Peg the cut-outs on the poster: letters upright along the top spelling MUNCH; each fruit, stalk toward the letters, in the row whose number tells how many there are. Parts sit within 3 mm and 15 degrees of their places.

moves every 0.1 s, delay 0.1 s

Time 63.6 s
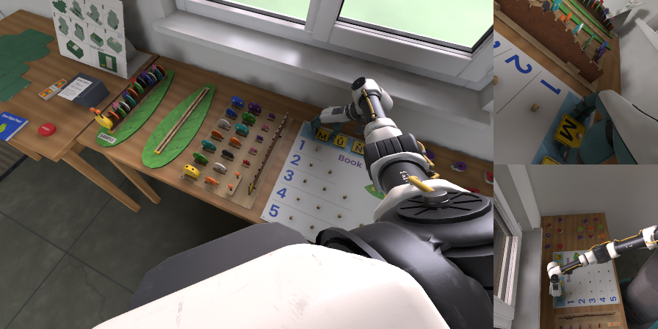C560 R575678385500600500409500542047t516515624i524576626m506577625r490543556l478542551e575600308

Rt499496500r500499504l501498505
Rt499497500i500505500m500503500r500498507l501498505
R499495498r500499504l500500502
R499487498t499498500r500501503l500500502
R503480498500502499500t500504500i500499500m500499500r500499504l500500504
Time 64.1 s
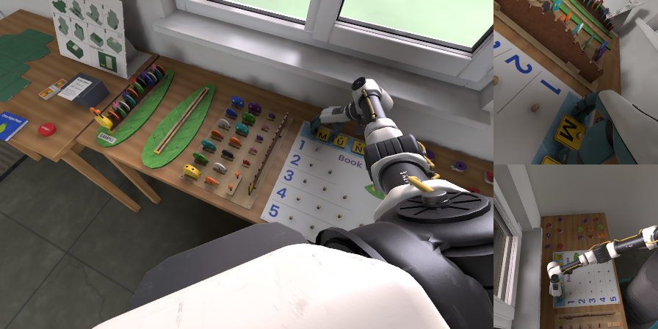C560 R575677384500600500409500542056t515511624i524583626m506582625r490541563l478539556e576600306

R510476497500505499500t500511499i500495499m500495499r500499502l501500502
R520480496500508500500t500505500i500495500m500496500r500499502l501500502
R530487495500512500500t499500500i500499500m500499500
R537494495500515500500t500505500i500497500m500497500r501500500l501500500
R541497494501517500500t500499500i500499500m500500501r500500501l500500501
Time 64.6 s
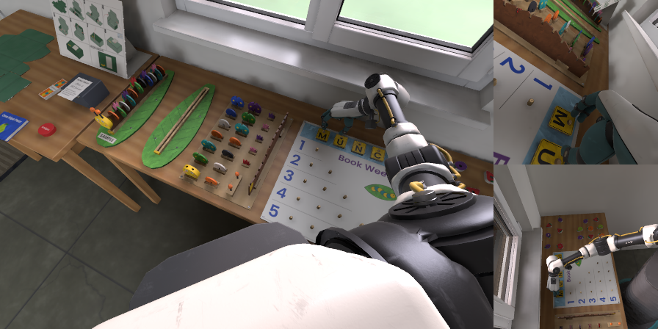C560 R586670383501600499417501556045t515518624i524579625m506578625r490540566l479539559e587599299

R541497495501517500500t500505500i500497500m500497500r500500499l500500499
R537498495500515500500t500497500i500499500m500501500r500500501l500500501
R530497496500513500500t500497500
R522497496500510500500
R513496497500506500500
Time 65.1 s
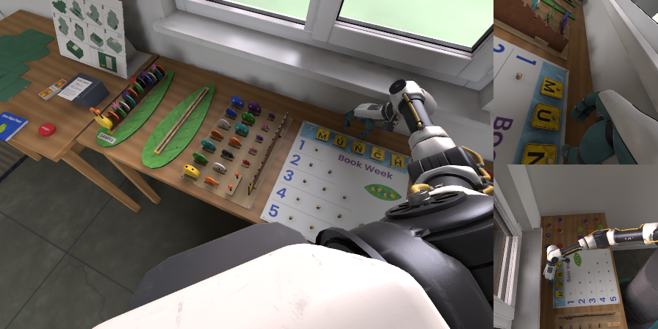C560 R604670382500600500433500574045t515517624i524577625m506578625r490540567l479539560e594595296

R505496498l500500499
R500497498r500500499
hold
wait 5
R498497498 B499499500
B497497500
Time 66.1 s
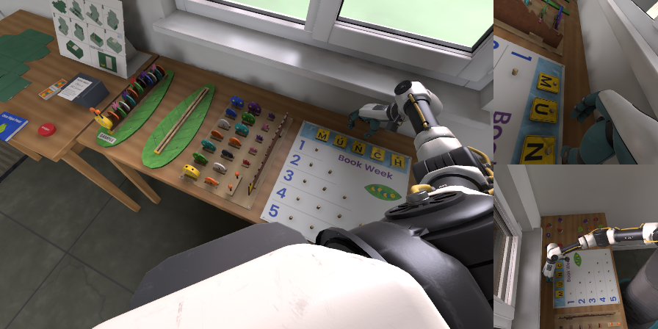C560 R605669382500600500434500575046t515517624i524577625m506578625r490540566l479539559e595594295

B493493500
R500498498 B488489500
B484485500
B481482500
B479479500
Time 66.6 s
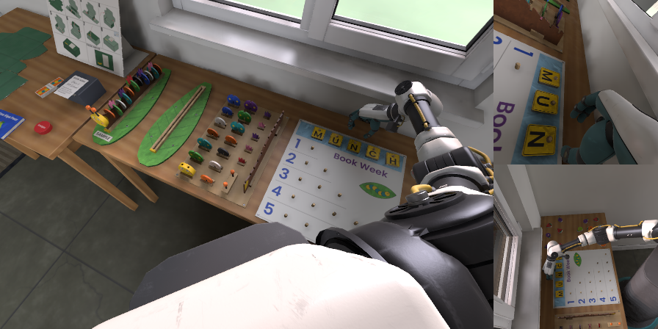C560 R606669381500600500434500575046t515517624i524577625m506578625r490540566l479539559e597594294

B476476499
B473474499
B471472500
B471471500
B470470499
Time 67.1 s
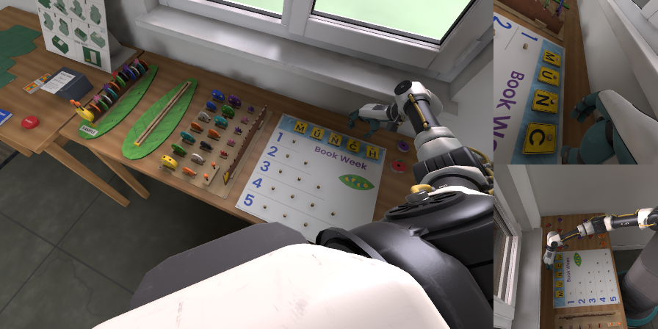C560 R605669381500600500434500575046t515517624i524577625m506578625r490540566l479539559e597594294

B469471499
B469471500
B470471500
B472472500
B473473500
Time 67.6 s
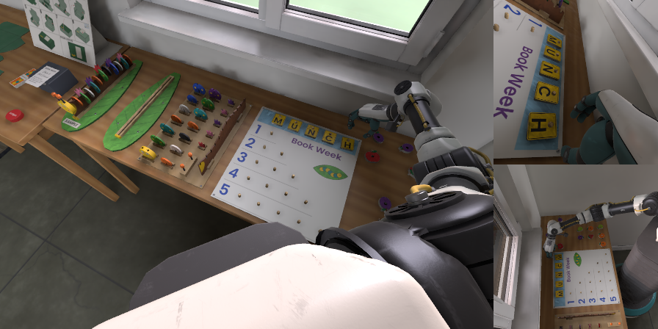C560 R605669382500600500434500575046t515517624i524577625m506578625r490540566l479539559e596594294

B475476500
B477478499
B480481499
B484484500
B488488500
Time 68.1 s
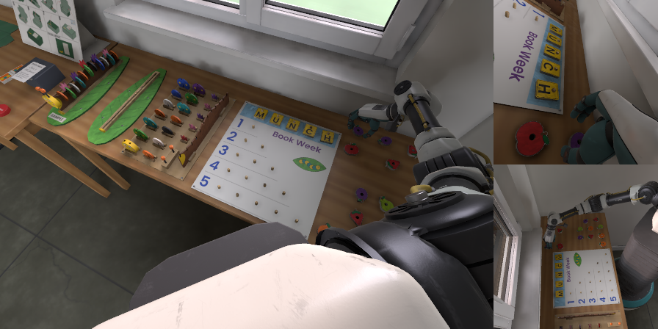C560 R605669382500600500434500575046t515517624i524577625m506578625r490540566l479539559e595594295

B492492500
B495496500
hold
hold
hold
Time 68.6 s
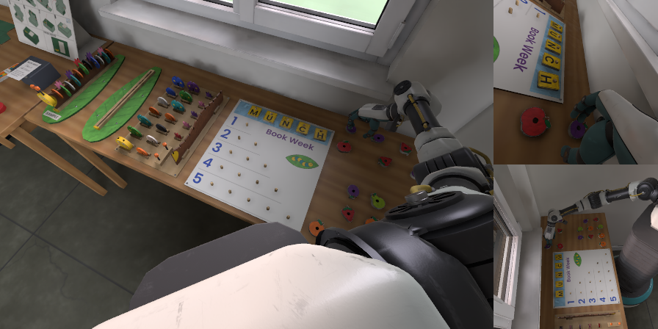C560 R605669382500600500434500575046t515517624i524577625m506578625r490540566l479539559e594594295

hold
hold
hold
hold
hold
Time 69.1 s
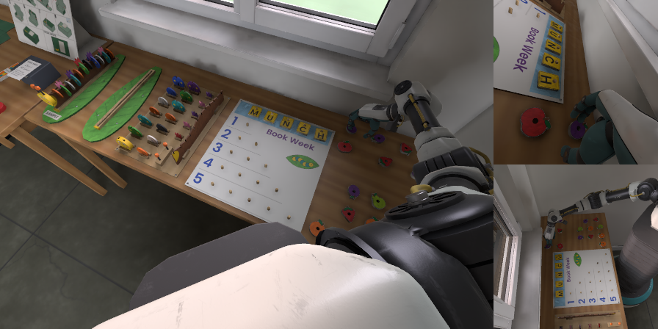C560 R605669381500600500434500575046t515517624i524577625m506578625r490540566l479539559e594594295

R506500496500506500500t500499500i500501500
R515503494500514500500
R529502495500522500500i500501500
R538499498501527499500
R541500499501528499500
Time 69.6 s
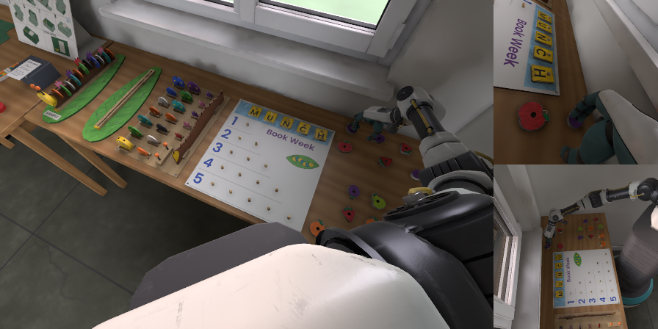C560 R613670380500600499452500588047t515516624i524578625m506578625r490540566l479539559e598593291

R538503499501527500500
R530505500500522500500
R521505501500516499500
R510503500500508499500
R503500499500503499500
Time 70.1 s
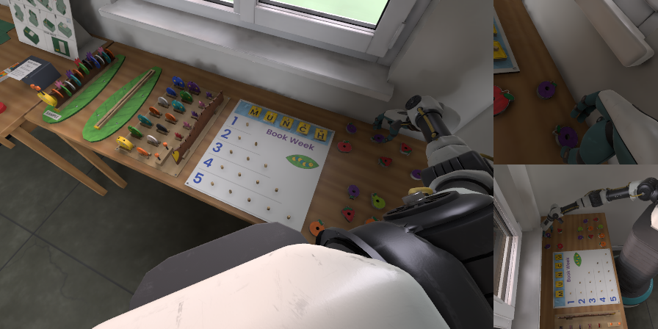C560 R628673381500600500486500599047t515516624i524578625m506578625r490540566l479539559e597593293

hold
hold
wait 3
R497497498
hold
hold
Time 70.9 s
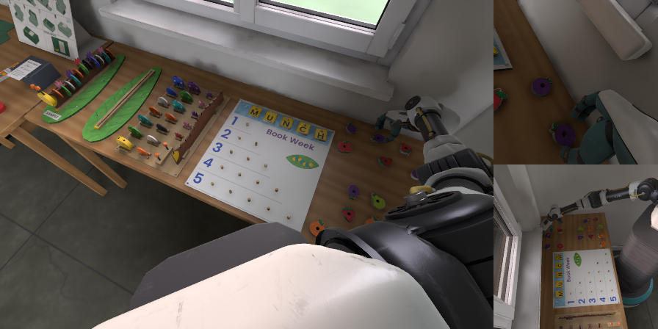C560 R630674381500600500488500599047t515516624i524578625m506578625r490540566l479539559e596594294

hold
R498502498500505500500m500501500
R498508498500510500500
R498512497
R499511498500504500500t500505500i500495500m500495500
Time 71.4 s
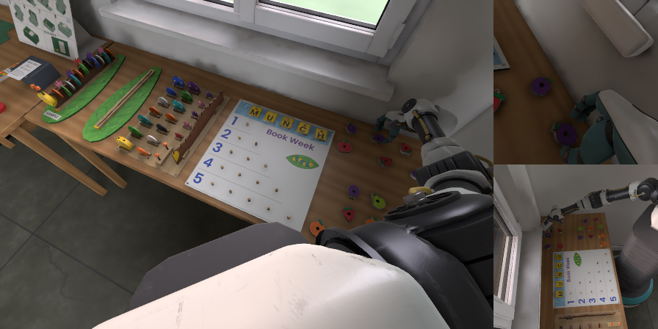C560 R630676381500600500496500600047t515516624i524578625m506578625r490540566l479539559e594596293

R498508499
R497504499t500505500i500495500m500495500
R497500498t500504500i500495500m500495500
Rt500504500i500496500m500495500
Rt500505500i500496500m500498500
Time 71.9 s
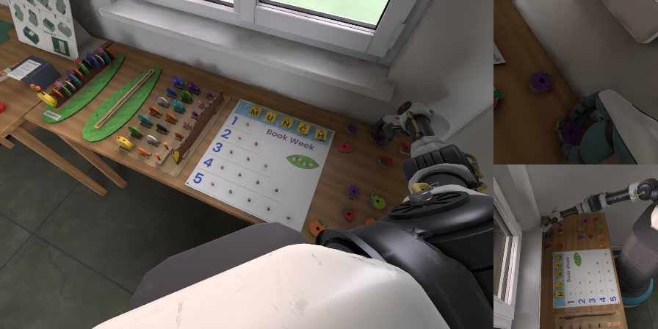C560 R630680381500600500498500600036t515520625i524570625m506572625r490540566l479539559e591596298

Rt501500500i500495500m500501500
Rt500504499i500499499m500498499
Rt501510498i499497499m500495498r500500499l500500499
Rt501517497i499495499m500492498r500500497l501500497
R498494497t501518496i499493499
